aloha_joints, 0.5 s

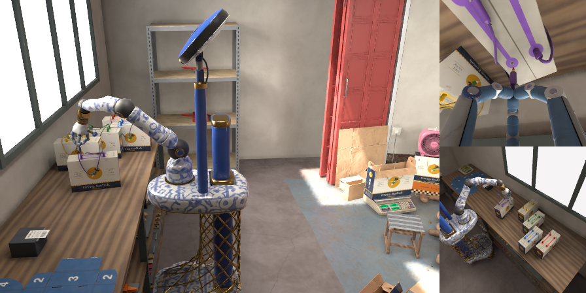R joints -11 43 -56 76 44 60 -86, 634 -218 250, 32 -12 -94, 75 64 17, 0, tips 0 -8 133, 7 6 133, -6 4 132. Torso joints 573. Base. Camera -44 1896 1039, -5 -93 -36, -100 6 -1
[-0.200, 0.758, -0.975, 1.335, 0.776, 1.053, -1.503, 0.00, 0.000, -0.008, 0.133, 0.007, 0.006, 0.133, -0.006, 0.004, 0.132, 0.573, 0.000, 0.000, 0.000]

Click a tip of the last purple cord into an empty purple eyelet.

[-0.190, 0.772, -0.957, 1.350, 0.787, 1.024, -1.516, 0.00, 0.000, -0.004, 0.130, 0.003, 0.002, 0.130, -0.003, 0.002, 0.129, 0.573, 0.000, 0.000, 0.000]
